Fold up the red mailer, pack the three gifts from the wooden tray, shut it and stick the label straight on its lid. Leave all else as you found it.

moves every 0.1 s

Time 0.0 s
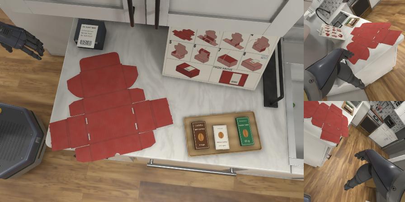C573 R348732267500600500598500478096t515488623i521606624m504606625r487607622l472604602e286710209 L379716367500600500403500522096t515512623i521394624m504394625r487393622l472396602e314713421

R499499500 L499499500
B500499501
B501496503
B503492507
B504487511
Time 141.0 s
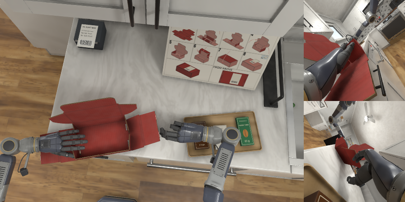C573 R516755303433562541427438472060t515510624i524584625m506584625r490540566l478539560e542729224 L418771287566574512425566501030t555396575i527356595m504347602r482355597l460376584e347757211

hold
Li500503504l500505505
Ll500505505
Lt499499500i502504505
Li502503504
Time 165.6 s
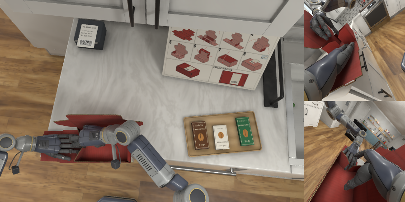C573 R437750287472596501404472501096t515488623i523605625m507606625r490540566l479539559e530722237 L405780284534594501406534500030t555396574i527357597m504346602r482356598l460377586e338747216

Ll500498498
hold
Lr499504504
Lr499503504
R501506499 Ll499499499
R500515499 Lr499503503
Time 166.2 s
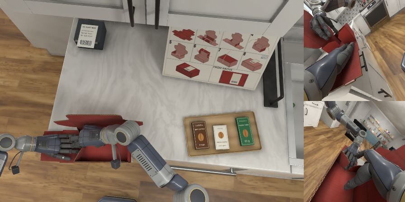C573 R437751287472596501404472501096t515488623i523605625m507606625r490540566l479539559e530723237 L405780284534594501406534500030t555396574i527357597m504346601r482355598l460376584e338747216

R500520500500499500500 Lr500507506
R500519500 Li501505506
R500518499 Lr499504504
R500518500
R501513500e500503499 Li500506506
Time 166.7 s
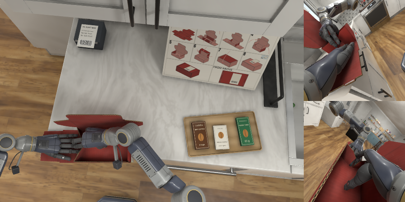C573 R437762287472596500404472500096t515488623i523605625m507606625r490540566l479539559e529729235 L405780284534594501406534500030t555396574i527356597m504346601r482355598l460376583e338747216

Re501499500 Lm500512511
Lm501512511r500504504
R501505500 Li501505504
L497502500
L496492500i501505505m501512512e492489506
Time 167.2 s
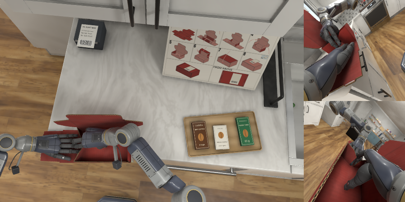C573 R437762287473596500404473500096t515488623i523605625m507606625r490540566l479539559e529728236 L405780284533594500406533500029t555396574i527358598m504347602r482356598l460376583e338746216

Rt500499500 L487489500m501512512e490487503
L475493499m500509508r500500501e490490497
L464496497500499503500i500497497m500506506r500498498e489492490
L456496494500498502500i499495496m500505505r500497497e488493485
L451494488500496501500i499496496m500504504r500497497e487495478
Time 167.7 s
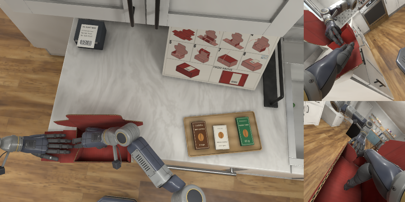C573 R436762287473596500404473500096t516488623i523605625m507606625r490540566l479539559e529728236 L390776283529596501404529498025t555396574i527359599m505355611r482357600l460376583e332742212

L451493482500495501500i500498498e487496472
Rt499499500i501502499 L457494471499495502500i500498498m500499499r500499499
L467498460499495503500i500498497m500494494
Ri501503499 L473500454499495503500m499492492e500506451
L474501453499495502500m499492492e503504451
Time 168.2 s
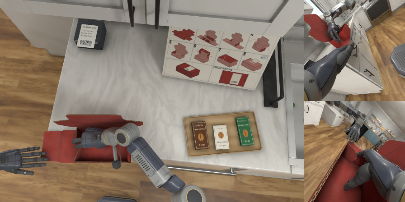C573 R436762287473596500404473500096t515487623i524604625m507606625r490540566l479539559e529728236 L368774266526597503404526489026t555396574i526358599m505352608r482355598l460376583e329743190

Rt499500500 L482501465500496502500m500495494
L493500484m500497497
hold
L501500501499501500500
Ri500499500
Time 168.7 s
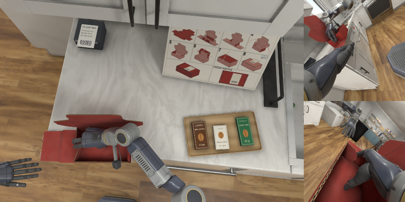C573 R436762287473596500404473500096t515488623i524608624m507606625r490540566l479539559e529728236 L363775257524597504404525485029t555396574i526359600m504346602r482355598l460376583e330744181

hold
L502507499
Ri500499501 L502519499
L506525501
L511522503500499500500
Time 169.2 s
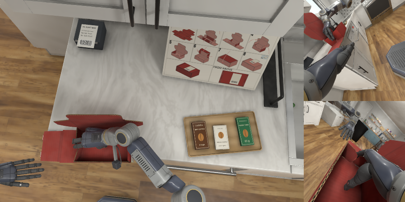C573 R436762287473596500404473500096t515488623i524607624m507606625r490540566l479539559e529728236 L364782257525597504404525486029t555396574i526359600m504346602r482355598l460376583e332747180

L518513506e505506504
L524504509e502504507
L524496511503500501500e502503508
Rt498500500i499499501 L520491511507501503500
L513487510511502505500
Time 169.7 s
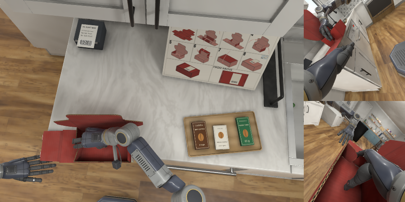C573 R436762287473596500404473500096t515488623i524607624m507606625r490540566l479539559e529728236 L375783262523597508404524487029t555396574i526359600m504346602r482355598l460376583e334749183

L505484508514503506500
Ri500499500 L501482506515504506500r500499499
L500482507515504507500
L502485512511503505500r500499498
Ri501504499 L505489520505502503500r500500499l500501501
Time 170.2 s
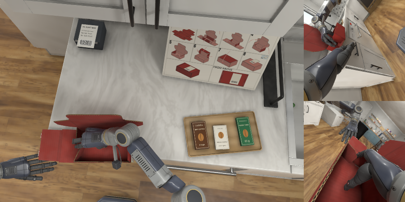C573 R436762287473596500404473500096t515488623i523601626m507606625r490540566l479539559e529728236 L375775268513594531401515498029t555396574i526359600m504346602r482354597l460376584e334749183

Rt499500500i501505498 L510494522498500499500r500499499l501500500e491492526
Ri501506498 L515499518492499495500r500501500l500501500e493493528
Ri501505498 L518501513489499493500r500501501l500501501e497495528
L518500510487499492500l500501501
Ri501503499 L515496505486498493500m500499499
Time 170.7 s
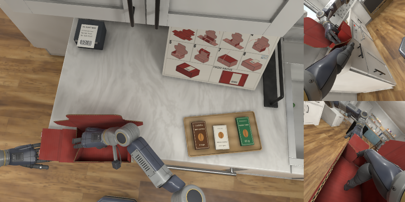C573 R436762287474596500404474500096t515487623i524606624m507606625r490540566l479539559e529728236 L383774277521596517403522494028t555396574i526359600m505347603r483356598l460377585e331746198

L511490498486496496500
R503503499500500506500 L507490495490497498500
R506500499500500512500 L504494497496499499500m499498497
R508498499500500517500 L507492499
R509498499500500518500i500499500 L515486499m499497495
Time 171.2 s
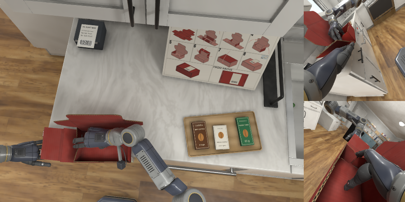C573 R437760287461592500408461501096t515487623i524609623m507606625r490540566l479539559e530733232 L387770276525597503404525487027t555396574i526359600m505349605r482355597l460377585e330744203

R507500500500500514500t499501500i499498501 L522484499
Ri499498501 L526486499500500500500e499495510
Rm499500500 L520491500m500497496
hold
Rt498498500 Lm500497497
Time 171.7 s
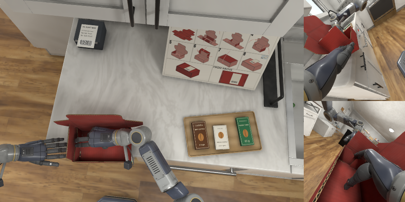C573 R439759287451587500413451501096t516489623i524606624m506607625r490540566l479539559e530738228 L396764276524597503404524487028t555396574i526359600m504349603r482355597l460377585e330742207

Rm500499500 Lm500496497
L501500499m500496497
Rt498501500i500499500m500498500 Lm501498498
Rt499510501i500491501m500490500 L493502501m501497496
Rt499511501i500487501m500499500 L480506502500500499500
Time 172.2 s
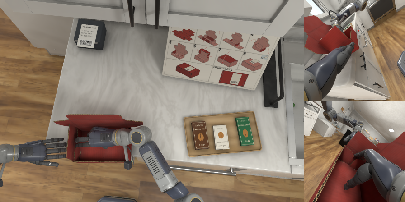C573 R439758287451587500413451501096t516489623i523603625m506605625r490540566l479539559e530737228 L395765276525597503404525487029t555396574i526359600m504346601r482355597l460377585e330742206

Rt499514501m500501500 L468508504500500498500
Rt500514500i500490499 L462508506500502497500
R498498498t500513500i500489500 L458507508501503496500e496494502
R499489498t501508501i500498501m500494501 L456506509501504495500m500502502e495490507
R507488498500500497500t501526498i500487500m500480500r500500497l500500498 L467503507501503496500m500502503e496491509
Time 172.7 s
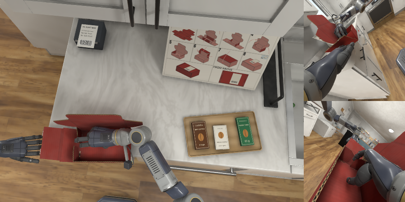C573 R438758287451587500413451501072t515508624i523585626m506605625r490540566l479539559e530738228 L374769280532595503406532491030t555396574i526359600m505344599r482355597l460377585e329741205

R517496496500499490500t503539491i499481497m500472498 L487501502
R524503496500500485500t503539489i499478496m500475497r500500497l501500497e514477505
R526504496500500483500t499484502i501506500m500503500r500500502l500500502 Lm500501501
R525504496500500483500m500503501 L501499499
R524505497500500483500t498474506i501509502m500498501r500500502l500500502
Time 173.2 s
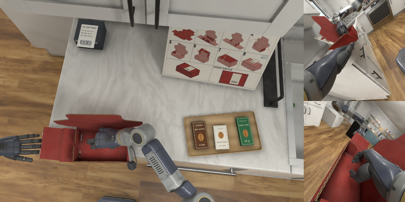C573 R451759286475597500403475501042t516524624i524577625m506585625r490540565l479539559e537727230 L371769281533594503406533492029t555396574i526359600m505347602r482355597l460377585e328740206

R524505497500500482500t499488500i500505500m500497500r500500501l500500501
R524505497500500483500t500496500i500502500
R518504497501500488500e504483504
R508502498500499494500
hold
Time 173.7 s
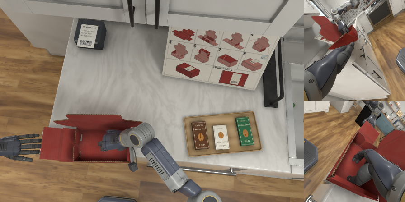C573 R461761285500600500400500500055t515512624i524582625m506582625r490540566l478539560e540717232 L371769281533594503406533492029t555396574i526359600m505347602r482355597l460377585e328740206

R500499499500500500500
hold
hold
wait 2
R500500498
hold
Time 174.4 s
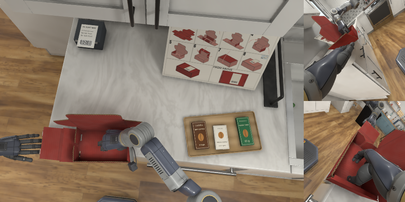C573 R461761285500600500400500500055t515512625i524582625m506582625r490540566l478539560e540717232 L371769281533594503406533492029t555396574i526358600m505347602r482355597l460377585e328740206

hold
Li500499498
Lt505502501i500501501
R501499499 Lt520521513i499511510m500508507r500511510l500502503
Lt521550532i499519516m501521516r502552523l502521515
Lt497578545i498527518m501535519r506593502l512563514
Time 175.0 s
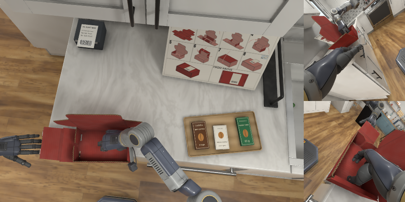C573 R461761285500600500400500500055t515512625i524582625m506582625r490540566l478539560e540717232 L371769281533594503406533492043t577426594i525374614m505361613r483387617l461389596e328740206

Lt453591539i499518511m501535515r507589462l518580483
Lt445570521i499516507m501526508r505552447l514559460
Lt456540504l510523463
Lt480518497i500505502l505502484
Lt492508498r500500497l502500494
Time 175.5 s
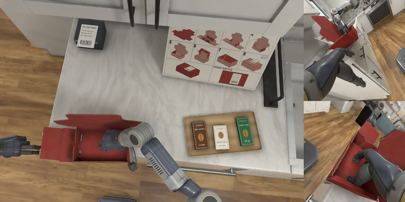C573 R461761285500600500400500500055t515512625i524582625m506582625r490540566l478539560e540717232 L371769281533594503406533492096t519510624i524394624m506393625r490460567l479462563e328740206

Lt495504498m500501500l501499496
Lt497501499l500500498
Ll500500499
hold
hold
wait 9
